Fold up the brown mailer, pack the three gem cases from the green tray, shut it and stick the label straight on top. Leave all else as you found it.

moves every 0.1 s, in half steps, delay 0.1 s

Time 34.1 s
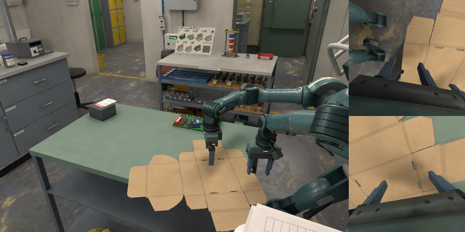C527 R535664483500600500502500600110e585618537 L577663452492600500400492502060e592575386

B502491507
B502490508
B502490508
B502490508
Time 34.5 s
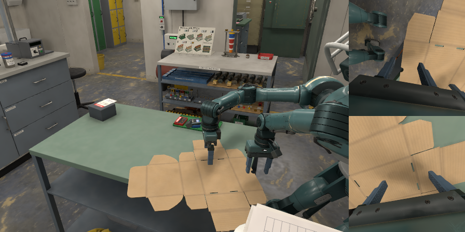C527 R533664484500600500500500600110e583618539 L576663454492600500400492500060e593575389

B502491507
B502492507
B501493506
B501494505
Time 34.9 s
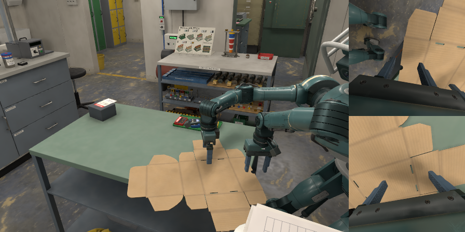C527 R532664484500600500497500600110e580618541 L575663456492600500400492497060e594575391

B501496503
B501497502
hold
hold
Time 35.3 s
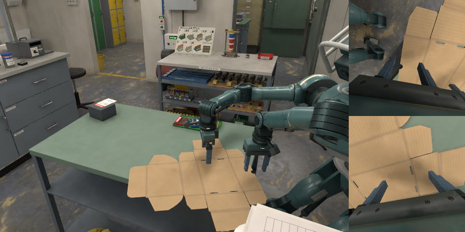C527 R532664485500600500497500600110e579618542 L575664457492600500400492497060e594575392

B500499501
hold
B500497502
B501496503
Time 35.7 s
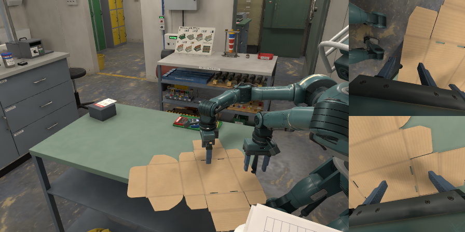C527 R531664485500600500496500600110e579618542 L575664457492600500400492496060e594575392

B501496504
B501496503
B501496503
B501495504
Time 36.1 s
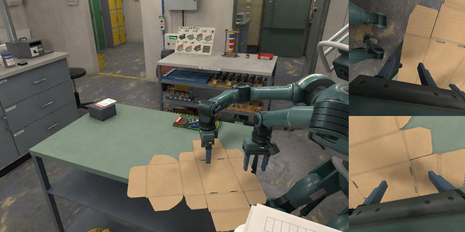C527 R531664485500600500495500600110e578618543 L575663458492600500400492495060e595575393

B501495504
B501495504
B501495504
B501496504
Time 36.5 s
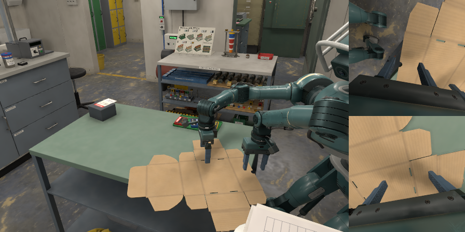C527 R530664486500600500494500600110e576618544 L574663459492600500400492494060e595575394

B501496503
B501496503
B500497503
B500498502
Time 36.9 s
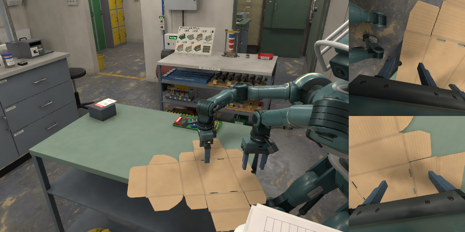C527 R529664486500600500493500600110e575618545 L574664460492600500401492493060e595575395

hold
hold
hold
hold
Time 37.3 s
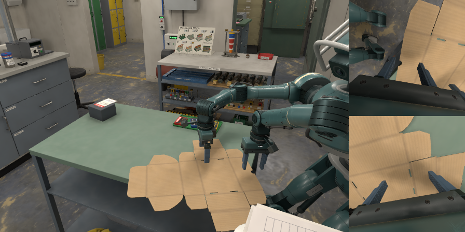C527 R529664486500600500493500600110e575618545 L574663460492600500401492493060e595575395

R500534494 L500530492498500528500
R499566490 L498558486496498551500
R500564494 L497560490498500542500
R499542498 L489548497499500525500
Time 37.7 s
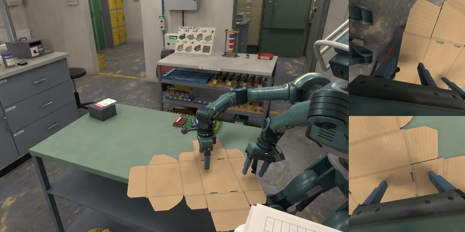C527 R529674485500600500493500600110e575623544 L574673458467595497406467493060e595572403

R500522500 L481524499
L477500498
R500524500 L479482498501500496500
L487470499502500491500
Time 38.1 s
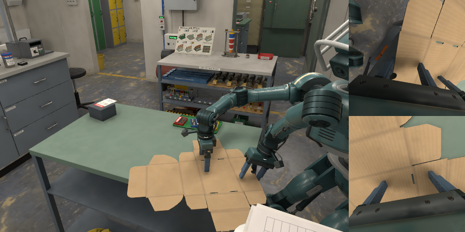C527 R529674485499600500493500600110e575623544 L570675458464593497407464493060e594573404

L488458501502500491500
L484452501505500488500
L470450498515502479500
L451452497525502470500
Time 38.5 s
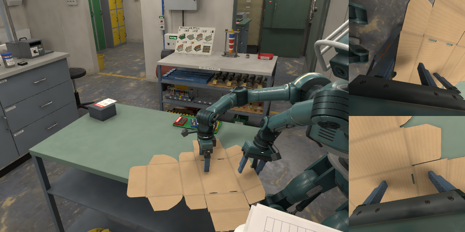C527 R529674485499600500493500600110e575623544 L568666458472596500404472492060e597571399

L430464497533502472500
L413480496538504479500
L406502492533502491500
L408520491527500499500e486556481
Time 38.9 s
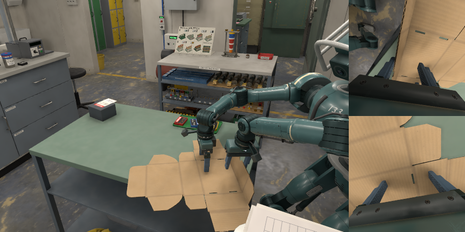C527 R529674485499600500494500600110e575623544 L551660456491596527401493490060e596586382

L427528494515500502500
L447532497507500502500
L470522498
L483506499
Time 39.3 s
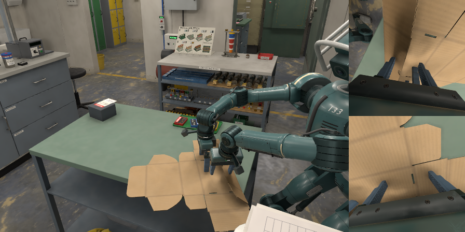C527 R529674485499600500494500600110e575623544 L541664455492594534401495490061e593593382

L482482497
L483458490499500504500
L491464469497500503500
L503488445494500502500
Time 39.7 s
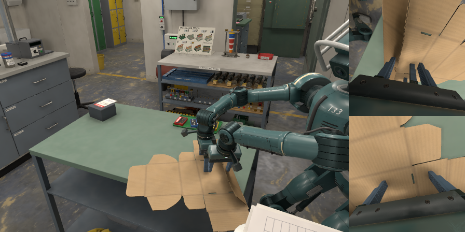C527 R529674485499600500494500600110e575623543 L539658452490594533401493490060e594590381

L512508419492500500500
L518514403491500498500
L525524399491500496500e542500444
L532534403489502497500
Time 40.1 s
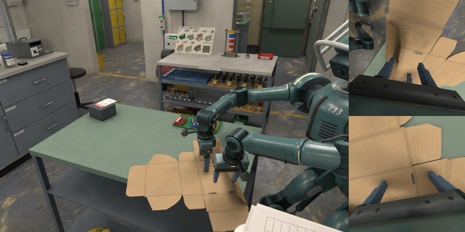C527 R529674485499600500494500600110e575623543 L544661433491596527401494490060e602590369

L540540407489502499500
L541542417489500499500
L525528451
L506510486
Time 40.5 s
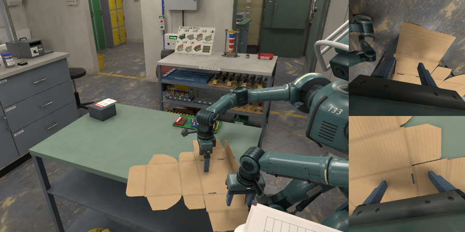C527 R529674485499600500494500600110e575623543 L552668416491597521401493491060e611593359

hold
hold
hold
hold
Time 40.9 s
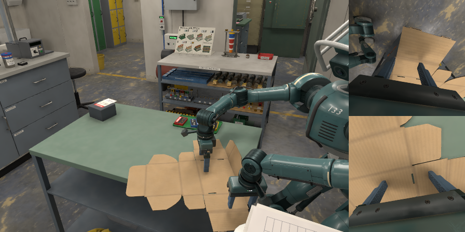C527 R529674485499600500494500600110e575623543 L552668416492598520401493491060e611593359

L496500501
hold
L496502501
hold
hold
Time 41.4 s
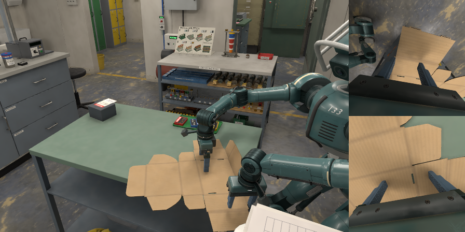C527 R529674485499600500494500600110e575623543 L551668416492598520401493491060e611593360

R502526501 L533502499500502500500
L563500501500504500500
R502528501 L550500515e522508481
L520502534e492508502
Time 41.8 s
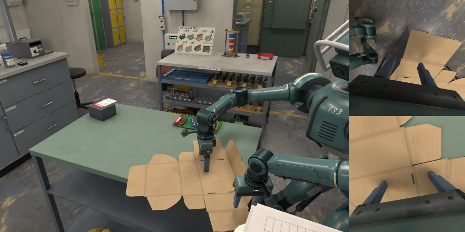C527 R529674485499600500494500600110e575623543 L560668417491598520401493493060e616593356

L491502542e469500523
L466502541e460494534
L439502532
L419504528502502499500
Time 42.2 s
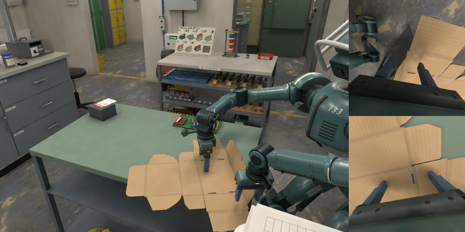C527 R529674485499600500494500600110e575623543 L556668426492598520400493493060e608593363

L424506547511502501500
L444508574521500502500
L476514590525498501500
L504520586525498501500e482520518
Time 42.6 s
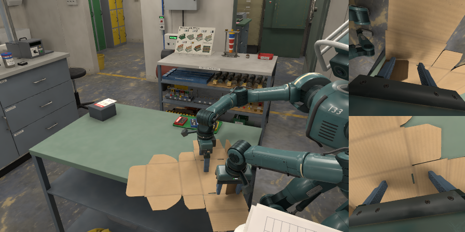C527 R529674485499600500494500600110e575623543 L543669438492595530400494493060e598599371

L522514562517500501500
L526508534509500502500
L517504514
L498500501500500500500
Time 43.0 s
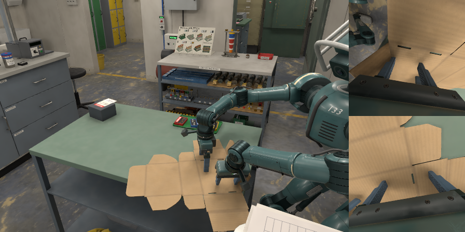C527 R529674485499600500494500600110e575623543 L547671449491591540401493492059e598600372

L458494491493500498500
L417484478485500498500
L409482460479504498500
L422484446473512501500
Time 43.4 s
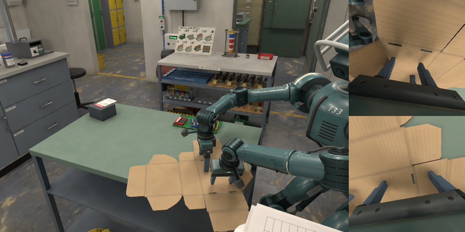C527 R529674485499600500494500600110e575623543 L536669446492594533400494493060e593600379

L445490453479534506500
L468496470488556508500
L478502475492564507500
L476502476492566507500e491508519
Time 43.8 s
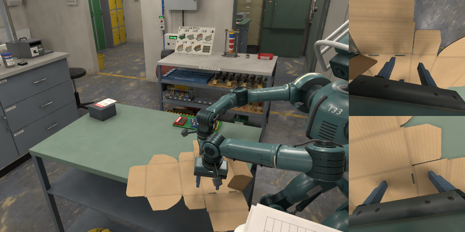C527 R529674485499600500494500600110e575623543 L526666438495597523402490518060e590601384

L476504476492566509500e489506520
L479504477492566509500
L479502477492566507500
L477502478492566507500
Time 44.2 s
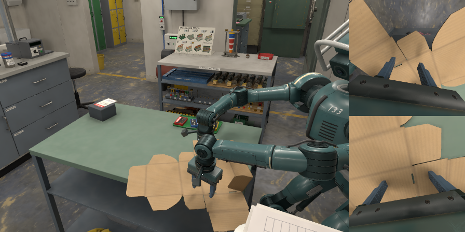C527 R529674485499600500494500600110e575623543 L522667432499599517428488569060e588603389

L476504476494566508500
L476504476494568508500
L476504476492566507500
L477502478492562507500
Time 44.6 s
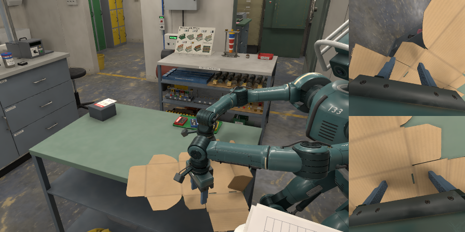C527 R529674485499600500494500600110e575623543 L517667426500599511472489595060e586606393

L485502485495538504500
hold
L498504501500502500500
hold
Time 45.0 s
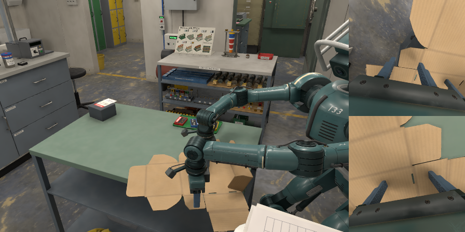C527 R529674485499600500494500600110e575623543 L515667424500600508495492600060e585606395

L498506499504500501500
L495518497525498501500
L494532495546498501500
L496544501542500502500
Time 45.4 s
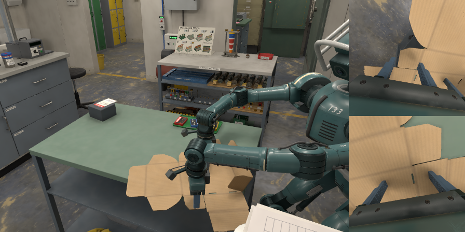C527 R529674485499600500494500600110e575623543 L514669424499598521494479598060e587611389

L498546513527500500500
L497526524
L495500524
L495482518496500501500
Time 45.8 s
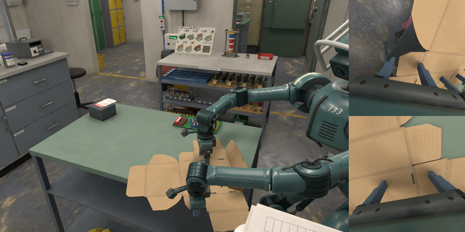C527 R529674485499600500494500600110e575623543 L514676427498593537494463593060e587616389

L496474509494500500494
L497472505
L499474502500502500488
L499476502
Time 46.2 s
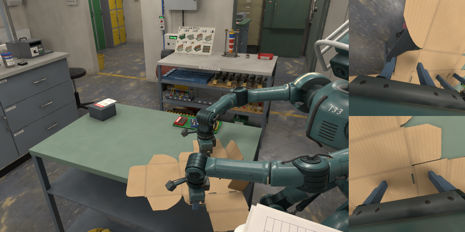C527 R529674485499600500494500600110e575623543 L514670427498594534494466594050e587612389

L498474509500500500487
L496466528
L494466552500500500487
L495484568e486486539
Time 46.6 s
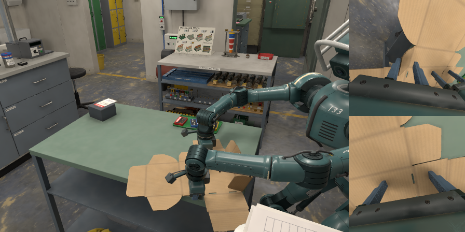C527 R529674485499600500494500600110e575623543 L514663432498594534494466594029e586609392

L494510573e488496545
L494534560
L496550543
L495550520
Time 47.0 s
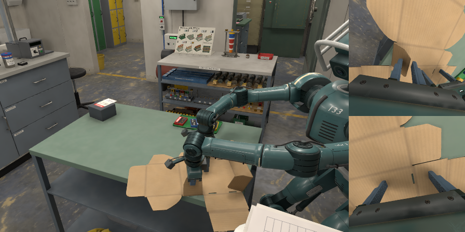C527 R529674485499600500494500600110e575623543 L513665445498594534495466594024e584610400

L497542505
L498530494
L498508494499500498503
L501472502
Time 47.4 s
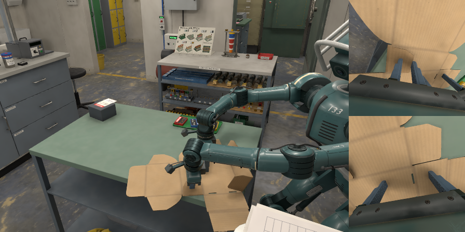C527 R529674485499600500494500600110e575623543 L513671448498594535495465594024e583613401

L503442512498500499508
L520448511492500500500
L540480501483500499513
L562508484475500499500
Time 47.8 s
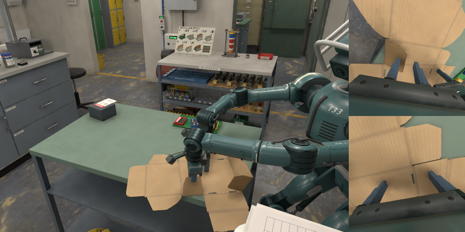C527 R529674485499600500494500600110e575623543 L517662449498595530494470595039e584606398

L575522478470500498518
L557522479476500497500
L527516484482500497518
L513512488487500498500
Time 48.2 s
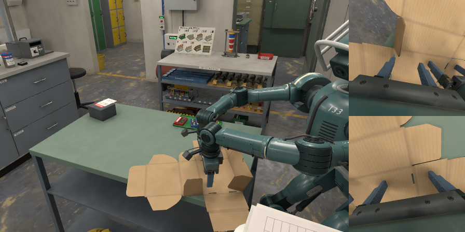C527 R529674485499600500494500600110e575623543 L530665446499599512494488599066e587601391

L511512488489502497518
L509514487487502499500e500488506
L509514489487500499500
L505508494
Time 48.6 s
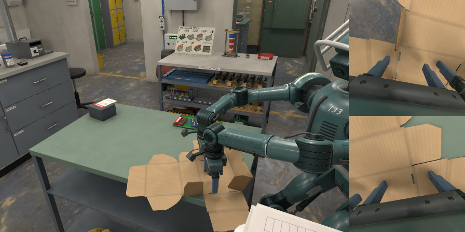C527 R529674485499600500494500600110e575623543 L533667443499600502495498600088e587599392

hold
L498504499
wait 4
L498504501
hold
hold
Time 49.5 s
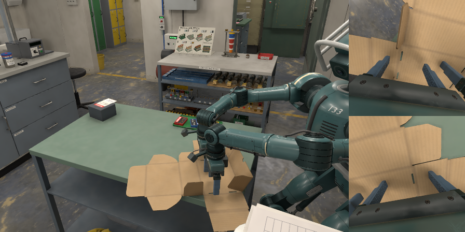C527 R529674485499600500494500600110e575623543 L533668442500600500494500600088e587599392

hold
L511512501500500500511
L522520504500500500522
L526524503
L524526503
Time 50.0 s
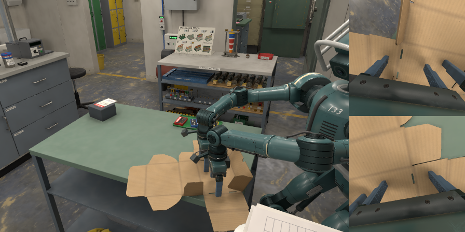C527 R529674485499600500494500600110e575623543 L536670443500600500494500600099e588599391

L515532502
R502524501 L504534501
R499504504 L500528500
R494482508499496498487 L499528498
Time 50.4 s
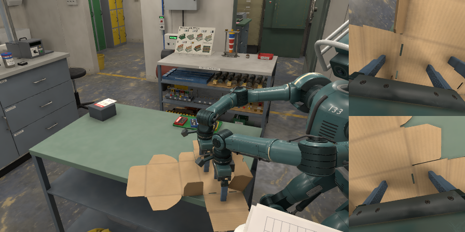C527 R529674485499600500494500600110e575623543 L539674443499600501494499600109e588600389

R480474516498498499500 L499528498
R467478524496500499481
R460488528496500499500
R455492532496502499484
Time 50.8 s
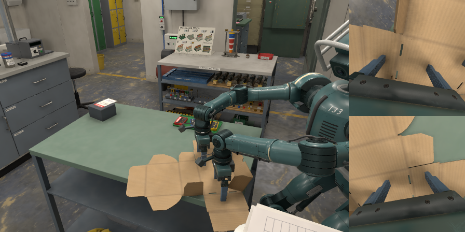C527 R525670489500600498493502600085e575621544 L539674443499600501494499600109e588600389

R455492532496502499500
R457492531496500499484
R457492531494500500500
R458494529
